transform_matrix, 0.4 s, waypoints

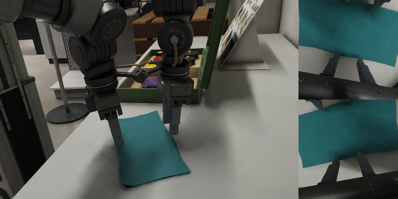R 395 -51 40, 7 6 -100, 66 -75 0, 45. L 492 34 39, -9 -7 -99, -66 75 0, 45. Base. Camera 730 -460 356, -46 79 -41, 88 47 -9
right matrix: 0.749 0.658 0.074 0.395 0.655 -0.753 0.061 -0.051 0.096 0.003 -0.995 0.040; gripper: 0.045
left matrix: -0.748 -0.658 -0.089 0.492 -0.654 0.753 -0.074 0.034 0.116 0.003 -0.993 0.039; gripper: 0.045
base: 0.000 0.000 0.000

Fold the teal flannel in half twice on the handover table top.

right matrix: 0.749 0.658 0.075 0.396 0.655 -0.753 0.062 -0.053 0.097 0.003 -0.995 0.015
left matrix: -0.747 -0.657 -0.101 0.490 -0.651 0.754 -0.090 0.031 0.135 -0.002 -0.991 0.014
